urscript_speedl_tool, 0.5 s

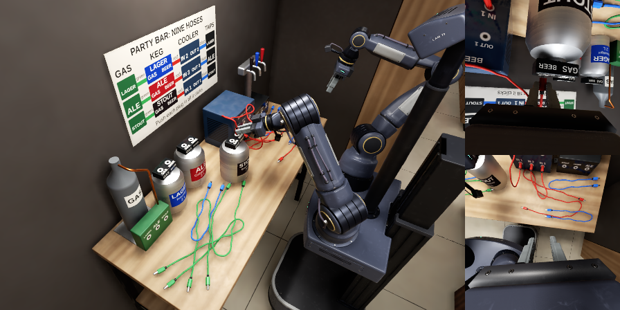R 427 596 1075, -25 97 8, 31 0 95, 31. L 35 728 941, -87 44 22, -24 0 -97, 14. Base. Camera 1759, 0 68 73, 100 -1 0

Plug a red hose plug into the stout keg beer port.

speedl(in_tool([-0.001, 0.000, -0.001, 0.00, 0.00, 0.00]), a=5) # right
rq_move(184) # right
speedl(in_tool([0.021, 0.001, 0.010, -0.01, -0.01, 0.00]), a=5) # left
rq_move(255) # left
set_base([0.000, 0.000, 0.000])
